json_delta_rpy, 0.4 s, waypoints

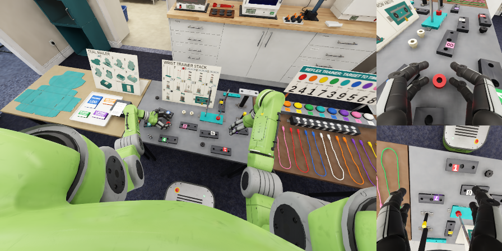R 476 -231 181, 0 0 -100, -14 99 0, 126, tips 18 -74 147, 18 74 147, -18 74 147, -18 -74 147. L 539 244 33, 23 -79 -57, -96 -28 0, 42, tips 18 29 146, 18 -29 147, -18 -29 146, -18 30 146. Base. Camera 99 14 802, 49 10 -87, 19 -98 0

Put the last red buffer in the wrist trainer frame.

{"right": {"position": {"x": 0.2, "y": -0.5, "z": -0.7}}, "left": {"position": {"x": -0.9, "y": 0.0, "z": -5.5}, "rotation": {"roll": 0.1, "pitch": -0.1, "yaw": 0.2}, "thumb": {"thumb_x": 0.0, "thumb_y": 0.1, "thumb_z": 0.0}, "index": {"index_x": 0.0, "index_y": -0.1, "index_z": 0.4}, "middle": {"middle_x": 0.0, "middle_y": -0.2, "middle_z": 0.0}, "ring": {"ring_x": 0.0, "ring_y": 0.2, "ring_z": 0.1}}}
